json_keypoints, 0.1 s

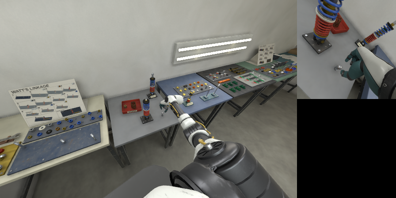R 508 -493 90, 0 0 -100, 99 15 0, 20, tips 15 22 124, 15 71 126, 6 43 75, -10 40 66, -22 39 59. Base. Head -32 43. Camera 63 -50 806, 62 -39 -68, -53 -85 0
{"arm": {"points": [508.6, -492.3, 210.2, 488.3, -495.5, 90.3, 527.9, -489.8, 90.2], "thumb": [15.1, 22.1, 124.4], "index": [15.1, 70.8, 125.7], "middle": [6.3, 43.4, 74.7], "ring": [-9.8, 40.1, 66.3], "little": [-21.6, 39.2, 59.1]}, "base": [0.0, 0.0, 0.000], "head": [-0.560, 0.749]}

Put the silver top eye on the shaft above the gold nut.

{"arm": {"points": [507.9, -492.8, 205.1, 487.7, -495.5, 85.2, 527.3, -489.6, 85.0], "thumb": [15.3, 21.8, 124.4], "index": [14.8, 71.1, 125.7], "middle": [6.2, 43.4, 74.7], "ring": [-10.0, 40.3, 65.7], "little": [-21.4, 39.2, 59.1]}, "base": [-0.2, -0.1, 0.000], "head": [-0.558, 0.749]}
